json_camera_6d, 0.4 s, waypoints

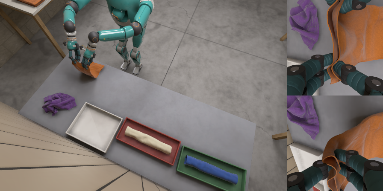R -507 -256 1114, -6 87 49, 34 -45 83, 0, tips 0 -8 147, 12 6 148, -12 7 148. L -421 -213 1101, -43 70 57, 35 -46 82, 0, tips 0 6 146, 12 -6 148, -12 -6 148. Base. Camera 1116, 2 -42 -91
{"right": {"position": [-0.507, -0.256, 1.114], "rotation": [-0.940, -0.215, 0.266, 0.337, -0.449, 0.828], "gripper": 0.000, "thumb": [0.000, -0.008, 0.147], "index": [0.012, 0.006, 0.148], "middle": [-0.012, 0.007, 0.148]}, "left": {"position": [-0.421, -0.213, 1.101], "rotation": [-0.831, -0.554, 0.047, 0.351, -0.457, 0.817], "gripper": 0.000, "thumb": [0.000, 0.006, 0.146], "index": [0.012, -0.006, 0.148], "middle": [-0.012, -0.006, 0.148]}, "base": [0.000, 0.000, 0.000]}

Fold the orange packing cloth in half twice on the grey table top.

{"right": {"position": [-0.513, -0.237, 1.124], "rotation": [-0.938, -0.214, 0.272, 0.342, -0.458, 0.821], "gripper": 0.000, "thumb": [0.000, 0.002, 0.143], "index": [0.012, -0.002, 0.145], "middle": [-0.012, -0.002, 0.144]}, "left": {"position": [-0.429, -0.195, 1.111], "rotation": [-0.832, -0.553, 0.050, 0.357, -0.463, 0.811], "gripper": 0.000, "thumb": [0.000, -0.009, 0.139], "index": [0.012, 0.007, 0.142], "middle": [-0.012, 0.007, 0.142]}, "base": [0.000, 0.000, 0.000]}
